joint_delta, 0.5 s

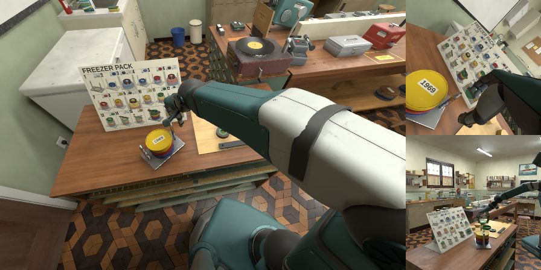R joints -65 6 109 24 -2, 277 491 985, 5 6 -100, 40 91 7, 55, tips 15 9 125, 21 81 126, 4 77 125. Torso joints 481. Base. Head 30 56. Camera 2 208 1421, 49 28 -83, 49 -87 0

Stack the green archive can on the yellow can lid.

R631484585383470466t500519500i500482500m500485500 B500500500
